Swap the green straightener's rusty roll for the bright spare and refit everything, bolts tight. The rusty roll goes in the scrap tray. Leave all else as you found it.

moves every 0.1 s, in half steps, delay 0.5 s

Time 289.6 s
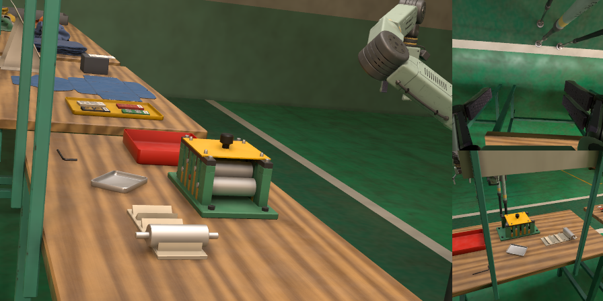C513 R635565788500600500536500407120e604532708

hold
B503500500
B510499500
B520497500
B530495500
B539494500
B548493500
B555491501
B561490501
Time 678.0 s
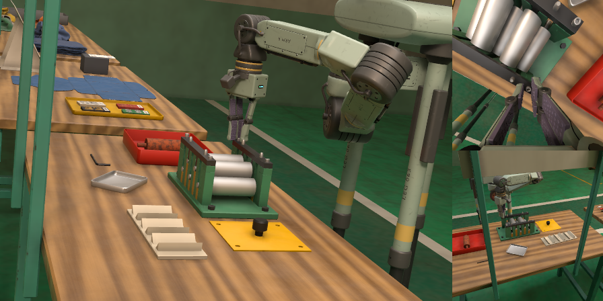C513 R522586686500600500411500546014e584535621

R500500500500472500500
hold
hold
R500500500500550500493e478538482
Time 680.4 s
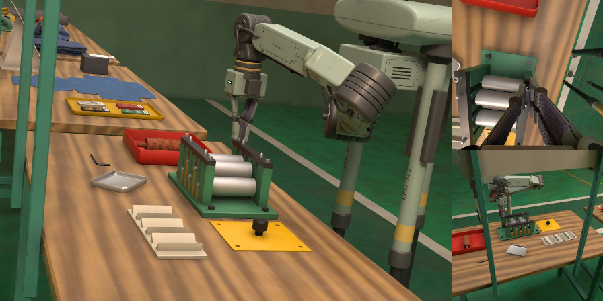C513 R522586686500600500597500525005e577545618

R501502498497622501500e495508497
R501502498498620499500e496502500
R499502497498622499500e502496501
R499502497500620500505e500502500
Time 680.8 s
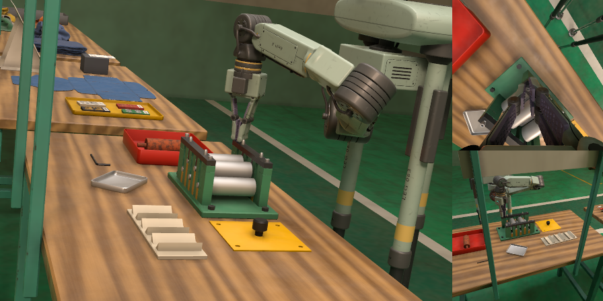C513 R522586687500600501581500442006e578545618

R499502497500618500500e495512497
R499502497500586500500
R499502497498550499510
R499502497497524501507
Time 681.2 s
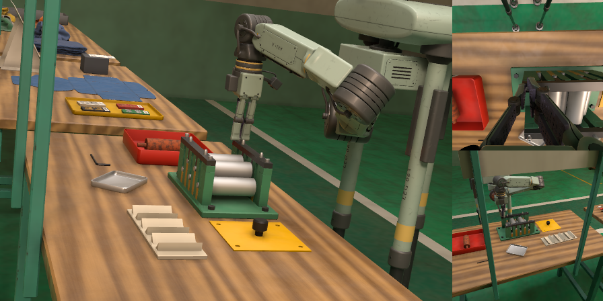C513 R522586687500600500508500400007e577545618

hold
R498502499500500500500
hold
hold
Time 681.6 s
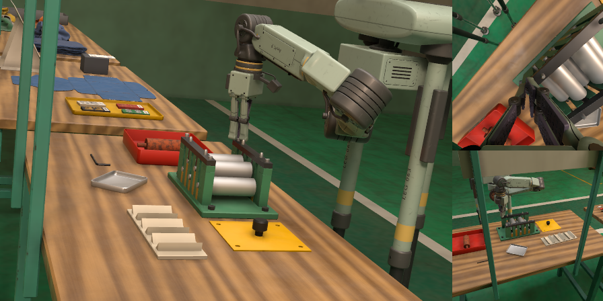C513 R522586686500600500447500415008e575549617

hold
hold
hold
hold
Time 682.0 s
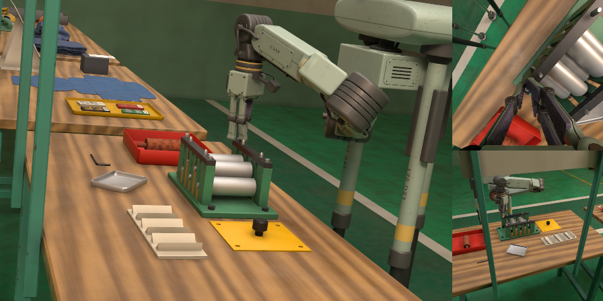C513 R522586686500600500444500417012e574550617

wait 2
R500496500
R500488500
R500484500
R502484501
R502490501
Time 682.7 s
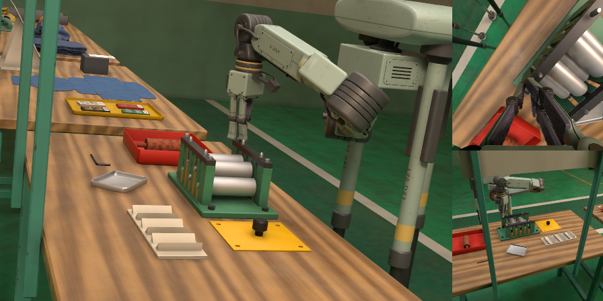C513 R522586686500600500444500417012e574550617

hold
hold
R497496501500454500500e524462507
R496490500500408500500
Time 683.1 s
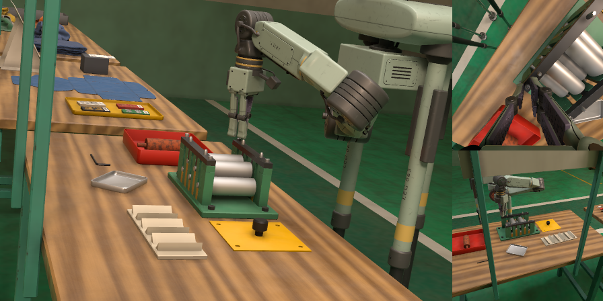C513 R522583686500600500445500417014e574548617

R498486499500388500500e553418525
R497488498500388500500e539442521
R494490499500388500500e513476510
R492492498502386501500e502494504
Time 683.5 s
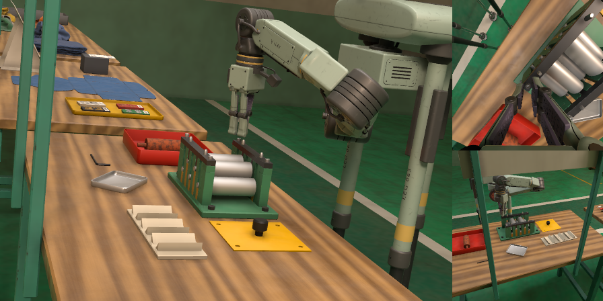C513 R522583686500600500454500411014e576546618

R484494495501386503500e495498501
R477494491499386502500e489496503
R473496491500388500500e483500501
R473498491500386500500e479504499
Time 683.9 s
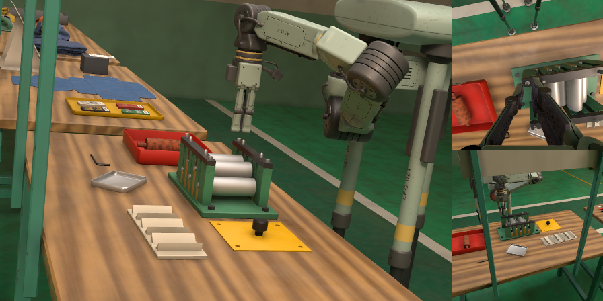C513 R521580686500600500533499406014e583534622

R471498490500388500500e479504499
R468498491500386500500e484496504
R465500488500388500500e479500504
R463502487499386502500e476506502
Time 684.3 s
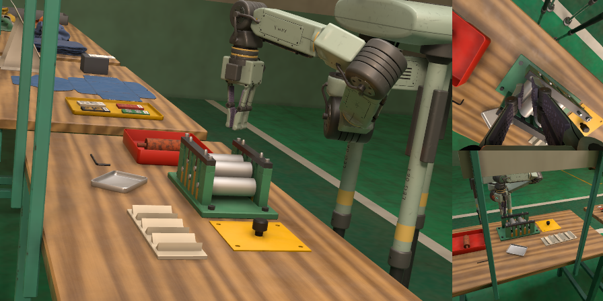C513 R517579685500600500592500461014e581533622

R462504486499388502500e472510500
R461502488499386502500e478498506
R462502489500386500500e480494507
R467502489500388500500e479502504
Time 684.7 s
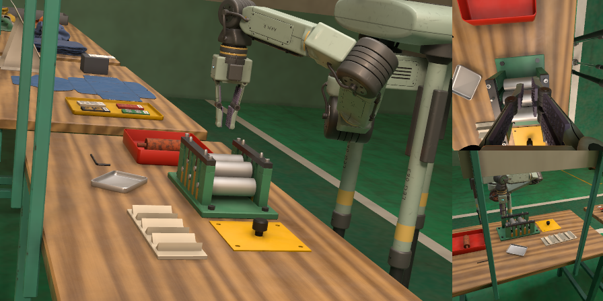C513 R510578682500600500591500541014e576533623

R467504489499386502500e477510500
R468506491499388502500e482502503
R468504491499386502500e482502503
R470504492499388502500e484500504
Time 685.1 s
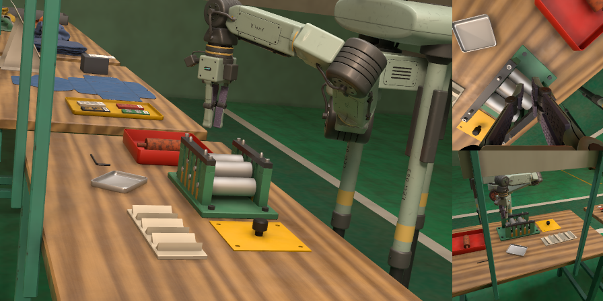C513 R502579680500600500533500594014e571533624

R479508492500388500500e487504502
R488512497500388500500e494506499
R494514499500388500500e498502499
R497516501499388502500e498508496
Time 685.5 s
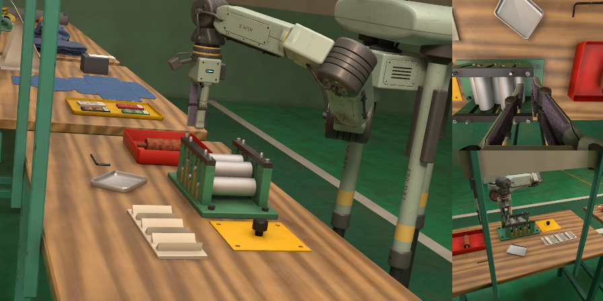C513 R495580678500600500452500588014e567534624

R498516499499386502500e503500499
R497516501500392500500
R498510499500432500500
R500504500500474500500
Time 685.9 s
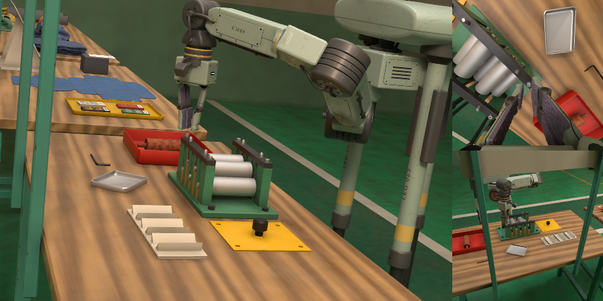C513 R492582677500600500403500525014e565535625

hold
hold
hold
R500500500500546500493
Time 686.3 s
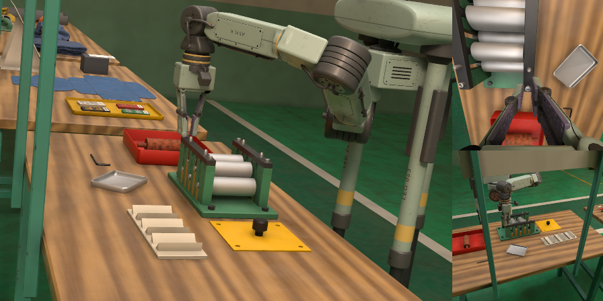C513 R492585677500600500410500457014e566532626

R500500500500594500500
R500500500500616500500
R501500498500618500500e480556483
R498500499500616500497
R498500499500616500500e491520495
